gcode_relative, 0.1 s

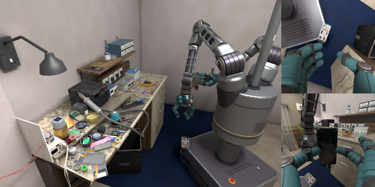R 500 6 811, 0 100 2, 100 0 0, 52, tips 0 -41 214, 37 125 232, 0 39 219, -37 124 232. L 344 256 582, -1 -1 -100, 29 96 -1, 53, tips 0 49 232, 37 -32 235, 0 -32 234, -37 -32 234. Camera -701 1115 1503, 81 -34 -47, -39 -92 -1

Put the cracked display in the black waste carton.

T1 G91 G1 X0.0 Y0.0 Z0.0 A0.0 B0.0 C0.0 S37.1
T2 G91 G1 X5.1 Y0.7 Z15.9 A0.3 B0.1 C-4.1 S40.5
T2 M100 (thumb) 0.0 -3.3 0.0
